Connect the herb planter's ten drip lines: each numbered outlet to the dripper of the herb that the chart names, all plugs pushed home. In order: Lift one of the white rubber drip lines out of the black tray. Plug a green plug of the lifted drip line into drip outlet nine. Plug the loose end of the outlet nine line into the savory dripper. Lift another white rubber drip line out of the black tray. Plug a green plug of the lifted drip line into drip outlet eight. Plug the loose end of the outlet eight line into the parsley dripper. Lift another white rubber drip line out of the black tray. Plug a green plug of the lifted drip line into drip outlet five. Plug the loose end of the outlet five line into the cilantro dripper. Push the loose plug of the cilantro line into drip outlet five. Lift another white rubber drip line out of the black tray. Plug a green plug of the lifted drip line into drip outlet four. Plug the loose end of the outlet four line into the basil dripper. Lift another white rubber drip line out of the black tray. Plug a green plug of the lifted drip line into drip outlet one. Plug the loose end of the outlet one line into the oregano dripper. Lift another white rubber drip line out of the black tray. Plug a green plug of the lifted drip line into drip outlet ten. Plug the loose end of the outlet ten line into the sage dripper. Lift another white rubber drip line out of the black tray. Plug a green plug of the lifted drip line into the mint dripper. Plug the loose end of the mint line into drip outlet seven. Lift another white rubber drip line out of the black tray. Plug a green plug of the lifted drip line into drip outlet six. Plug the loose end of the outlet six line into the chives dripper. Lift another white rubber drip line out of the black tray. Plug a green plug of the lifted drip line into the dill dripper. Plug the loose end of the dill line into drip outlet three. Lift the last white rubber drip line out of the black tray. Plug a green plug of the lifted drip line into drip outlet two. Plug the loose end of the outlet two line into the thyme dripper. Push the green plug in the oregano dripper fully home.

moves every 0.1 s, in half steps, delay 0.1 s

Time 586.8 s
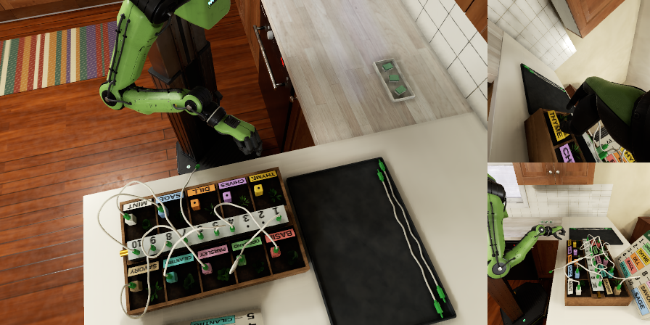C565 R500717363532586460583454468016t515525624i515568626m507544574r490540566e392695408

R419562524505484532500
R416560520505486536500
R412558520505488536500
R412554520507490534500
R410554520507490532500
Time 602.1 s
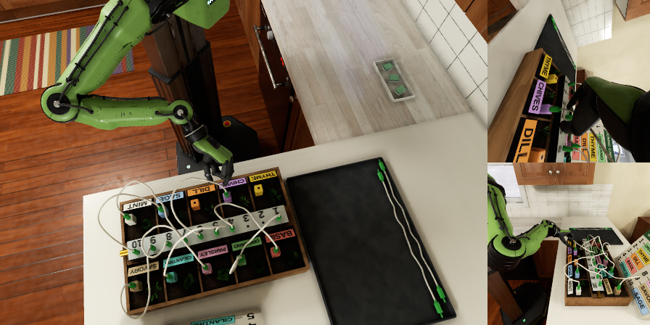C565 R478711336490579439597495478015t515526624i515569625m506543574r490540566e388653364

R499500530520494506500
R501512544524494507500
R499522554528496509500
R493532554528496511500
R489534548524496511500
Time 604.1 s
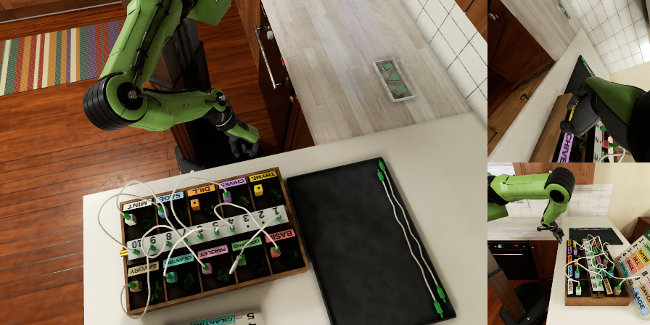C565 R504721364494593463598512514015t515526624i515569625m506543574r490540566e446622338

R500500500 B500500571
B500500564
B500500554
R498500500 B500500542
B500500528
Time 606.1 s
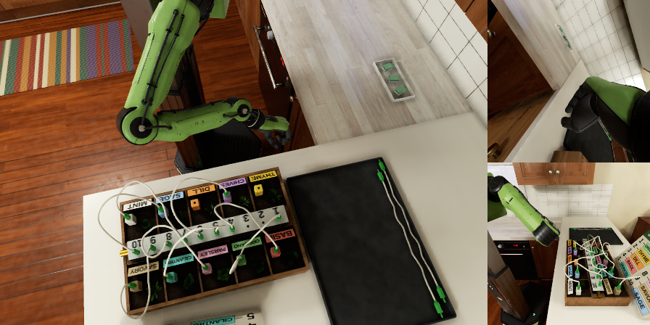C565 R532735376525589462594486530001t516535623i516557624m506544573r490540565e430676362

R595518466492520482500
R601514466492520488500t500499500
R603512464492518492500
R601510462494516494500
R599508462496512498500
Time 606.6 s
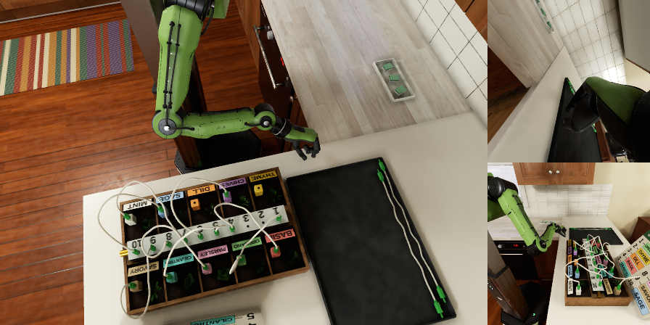C565 R557739366527583452596478515005t515532624i515561626m506543574r490540566e448701382

R599506464496510500500
R601504464496508502500
R601502464496508504500
R599502466496504508500
R599502468496502510500
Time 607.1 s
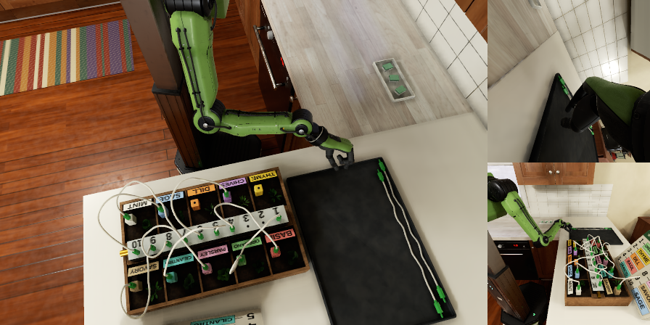C565 R583741357520582447598481508005t515532624i515561626m506543574r490540566e478707390

R599500472494500510500
R599500476496498512500
R594500480496496512500
R584502484496494512500
R562514491496492510500
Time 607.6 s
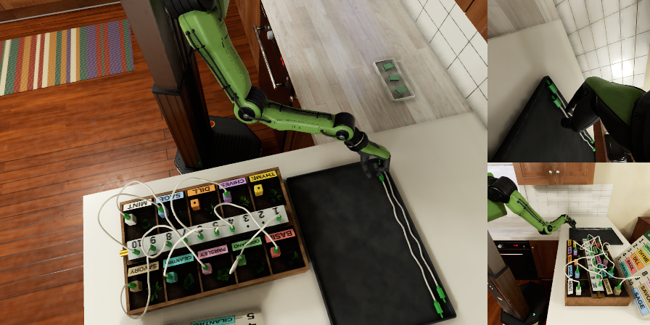C565 R608742351513582445599492511005t515532624i515561626m506544575r490540566e509697393

R538520493498494508500
R516516498
R504504498
hold
hold
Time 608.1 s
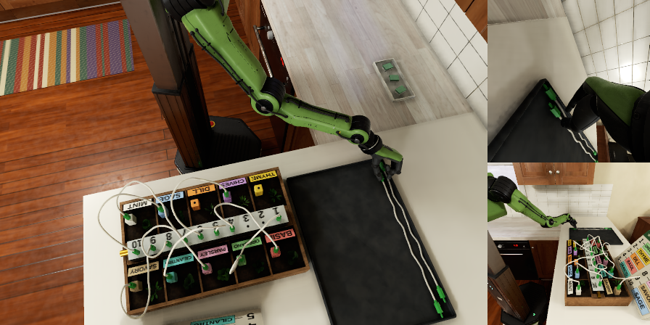C565 R614745350511582444599496514005t515532624i515561626m506544575r490540566e516692394

hold
hold
hold
R500512494498498500500
R500526490496496500500
R502530492
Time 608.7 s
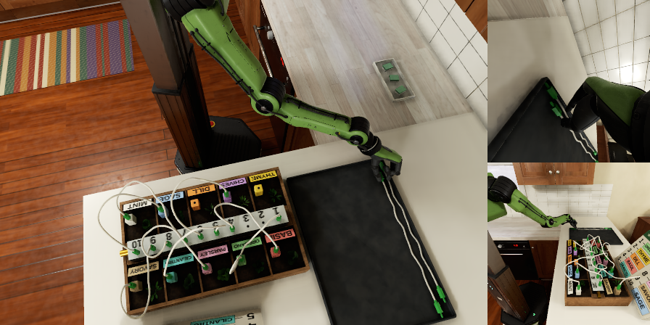C565 R613747349512581443599496515005t515532624i515561626m506544575r490540566e517691394

R500524498
R500512502
hold
hold
R500504500t502503501i501495500
R498502500t502504500i501494500
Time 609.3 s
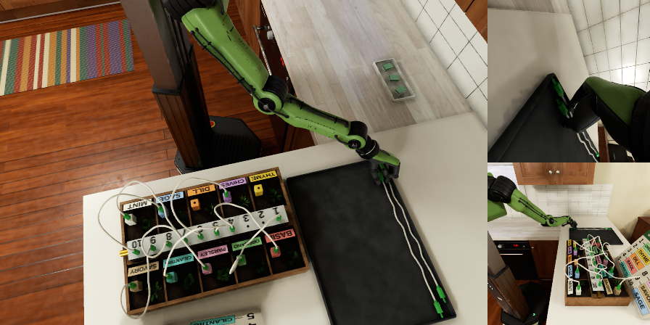C565 R614750348512581443599496516005t513532624i515561626m506544575r490540566e518690394

R498500500t502505500i501494500
Rt501506500i500493500
R500502500i501494499
Rt501505500
Rt501505498i501493498m500500499r500500499
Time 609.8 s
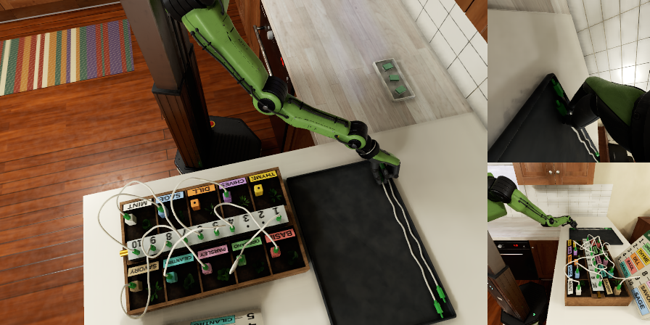C565 R614749348512581443599496516000t514537625i516555626m506543574r490540566e518691394

Rt502510497i502488497m500500497r500500497
R500498500t502513495i503484495
R500480502m500500497r500500497
R496462504t502511496i502487495m500500497r500500497
R476462519t501508497i500492497m500500497
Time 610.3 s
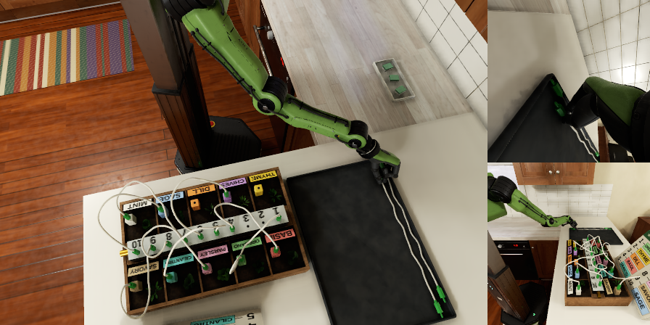C565 R614747349512581443599496515000t515537625i518552626m506544571r490540563e516692394

R449476535t501509498m500500497r500500497
R433486544502498500500t501512497i500492497m500500497r500501497
R429488546t501513497i501491497m500500497
R429494548502498500500t501513496i501492497m500500497r500501498
R431498548504498500500t502514496i501492497r500501498
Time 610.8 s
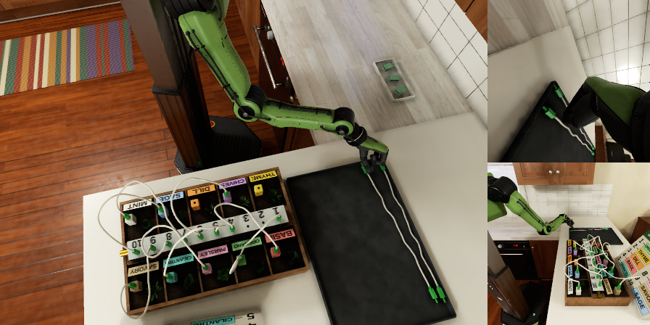C565 R599741359513582444599496517000t514538625i517547624m507544566r490541559e497704396

R431500548504498500500t503515496i502490496m500501498
R429500548504496502500t502510497i501495498r500501499
R429502548504496502500t502507498i501498499m500500501r500500501
R431504548504496500500t502509497i500495498m500499504r500499504
R431506548506496502500t502510497i501492497m500500501r500500501
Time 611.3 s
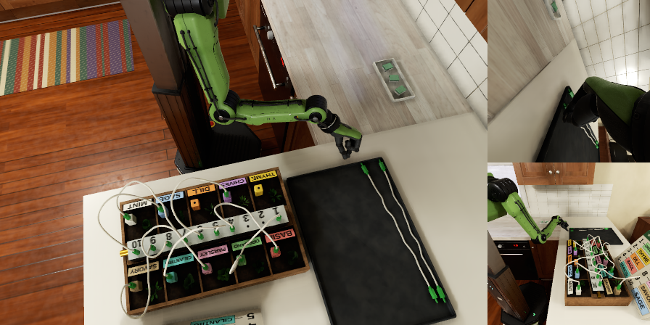C565 R581741371514583447598495519000t514541625i517551625m507544565r490542557e477711399

R429506548506496502500t501506499i500495499
R431508548506496502500t502505499m500501500r500500499
R431512548506494502500t502505498m500500501r500499501
R431514548506494502500t502503499i501499500m500499503r500499503
R431518546506494502500t501502499i500501500m500499504r500499504
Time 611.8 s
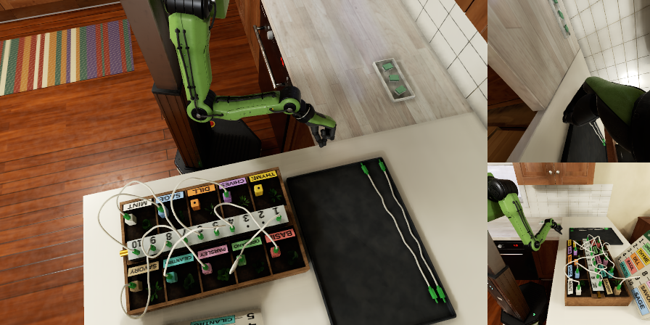C565 R563744384516586451597495523000t514539625i517550625m506544567r490541559e458712405

R435524545506494502500t501503499m500499505r500499504
R437530543506494500500t501505498i500498499m500500503
R439534543506494500500t501502499i500501500m500500502r500500502
R441536539506494500500t501503499m500500502
R449530533504496500500r500500502
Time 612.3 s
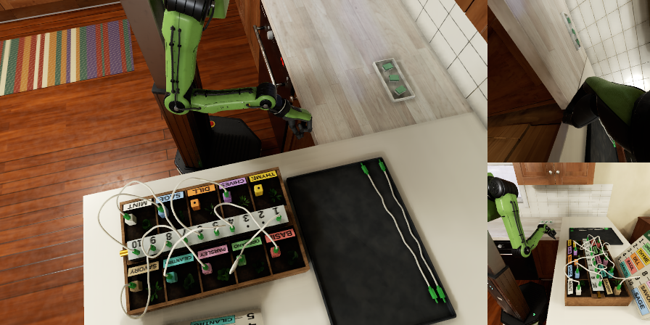C565 R546751396518588457596494528000t514538625i517549625m506543572r490540564e440710413

R461524525504498500500t501504499i500501500r500500501
R478514514
hold
R500500502
hold
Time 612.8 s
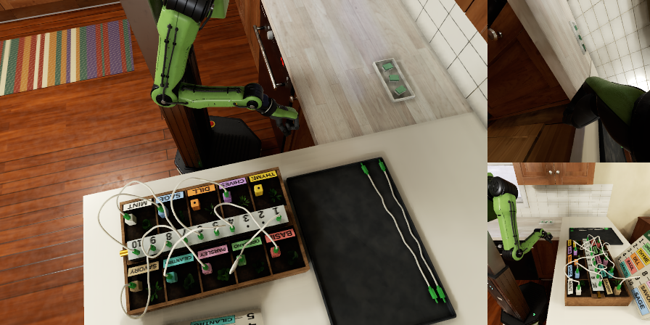C565 R539755400519589459595494529000t514538625i517549625m506543573r490540565e435708416

hold
Ri500502501
hold
hold
Rt501506498i500498499m500500499r500500499
R512492496498498498500t501505498i500498499
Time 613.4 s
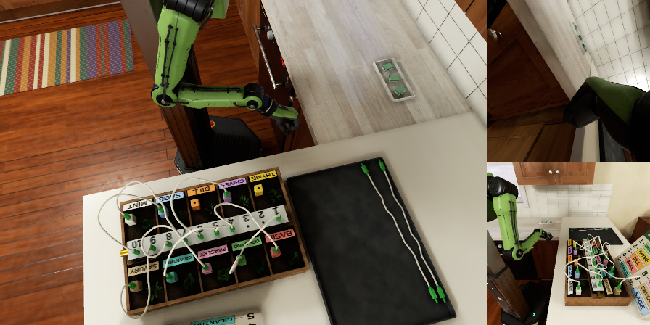C565 R539755401519589459595494529000t514539624i517551625m506543573r490541565e435709416

R536476483494498496500t501499499i500504500
R559464471492498492500t501493500i498514502m500500501r500500501
R575460462490498490500t501491500i498516501m500500502r500500502
R585462454488498490500i498512500
R589466450488500492500t500496500
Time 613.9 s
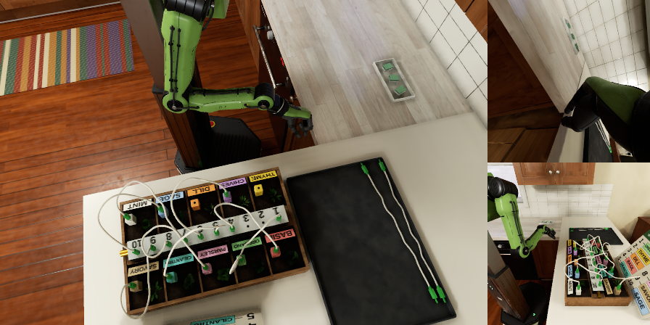C565 R555747392525584452594490532006t515531624i516562627m506543574r490540566e448712409

R591472446488500494500
R591480444488502496500t500501500
R591486440488502498500
R589492438490504500500
R589494436490504502500
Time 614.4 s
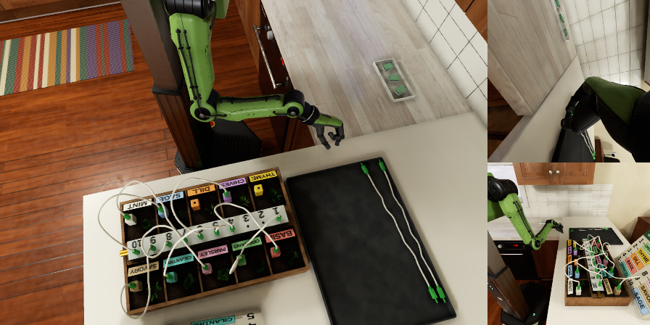C565 R578742377526578443595491531007t515531624i516563626m507543574r490540566e472712402

R587496436492504502500
R585496436492504502500
R577500440494504502500
R563506449494502502500
R543520465
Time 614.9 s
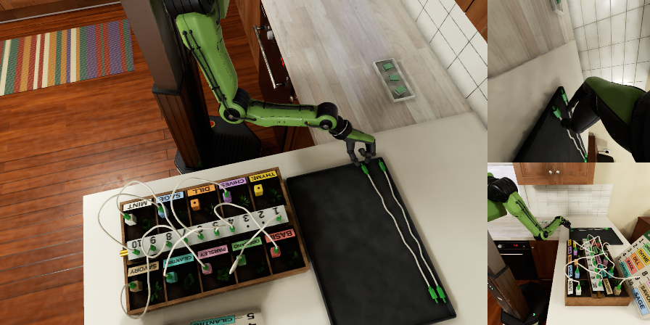C565 R599742360521575437596496528007t515531624i516563626m507543574r490540566e495705397

R524524481
R508516494500500500500
hold
hold
hold
hold
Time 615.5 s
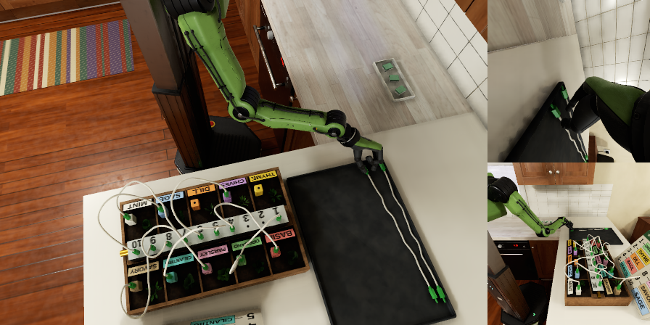C565 R602745357521575437596496527007t515531624i516563626m507543574r490540566e499704396

Rt501501500
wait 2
R490504490500502500500
R484510480502504500500
R488516484502504502500
R500518494
R510514502
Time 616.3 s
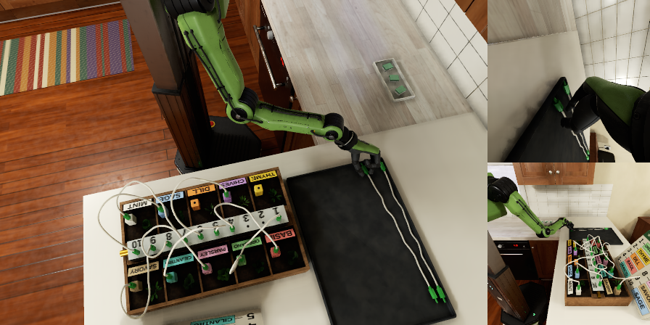C565 R600747355519575437597497525006t515532624i516563626m507543574r490540566e498704395

R514508506
R512510506500498500500
R506512502
R502510500
hold
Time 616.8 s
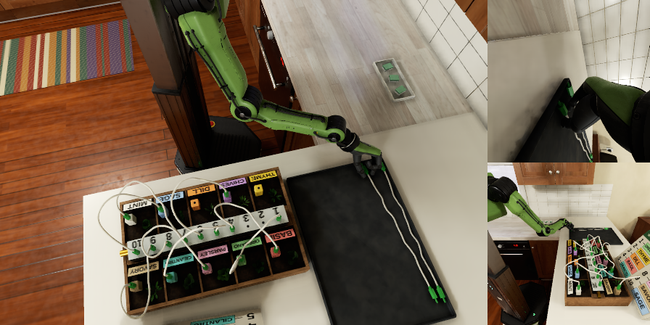C565 R602750355520575437596496526006t514532624i516563626m507543574r490540566e500703396

R500506500
hold
Rt501503500i500496500
R498504500t501504500
R498502500i500495500
Rt501504500i501494500
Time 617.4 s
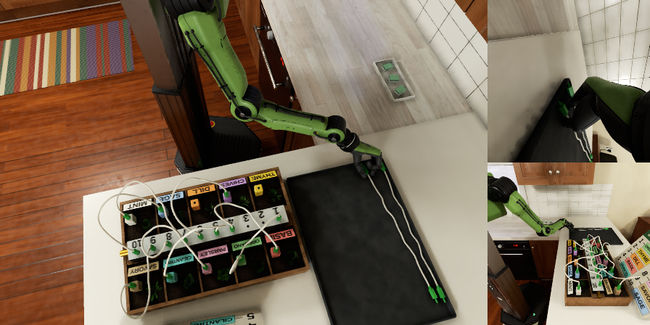C565 R602750355520575437596496526003t514534624i515561626m507543574r490540566e500703396

R500502500t501504501i501494500
Rt501503500i501493499
Rt501504500i501493499
Rt501502499i501496499
Rt501507498i501492497m500500499r500500499
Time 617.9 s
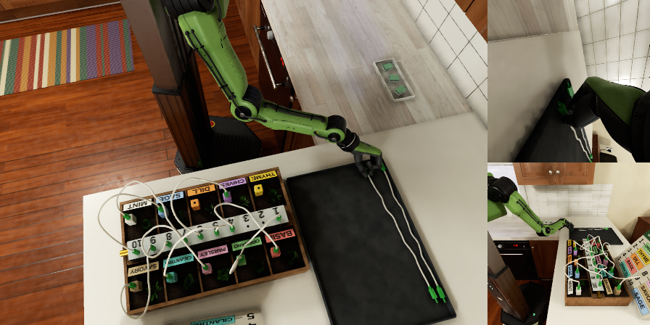C565 R602750355520575437596496526000t514537625i516556626m507543574r490540566e500703396

R498498500t501512496i502487495m500500497r500500497
R498480502t502513496i503486495
R494460506t501511497i502488496m500500497r500500497
R471458523t501507498i501491497m500500497r500500497
R443472541502498500500t501506499i501492498m500500497
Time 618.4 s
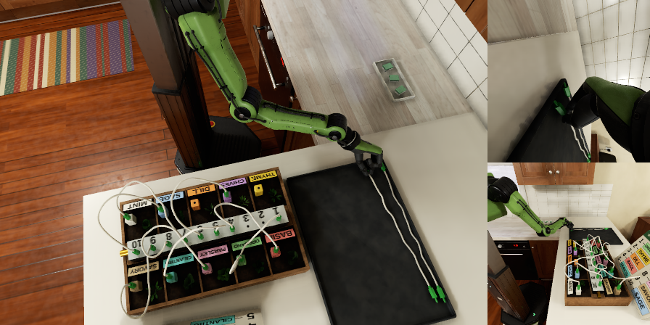C565 R601745356520575437597497526000t515539624i517555626m507543571r490541563e497704396

R427484552504498500500t501506498m500500497r500500497
R425492552504496500500t502508498i502490497m500500497r500501498
R425498552504496502500t501510497i501489496r500501498
R427502552506496502500m500501498
R425506552506496504500r500501499
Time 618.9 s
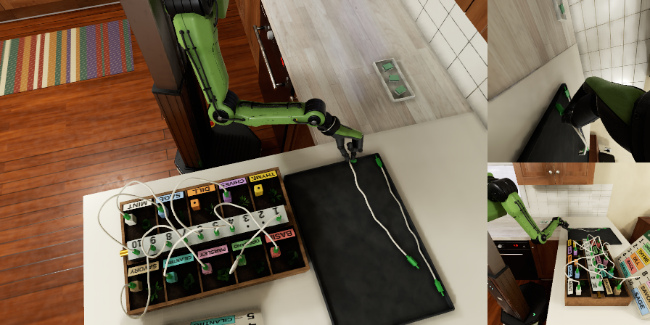C565 R583741369522577440596495529000t516540624i516553626m507543567r490541559e476711399

R427504552506494502500i501492497
R425506552506494502500t501509497i502491497
R425508550506494502500t501510496i502490496m500500499r500500499
R427512550506494502500t501511496i502489496m500500498
R429516550506494502500r500501498
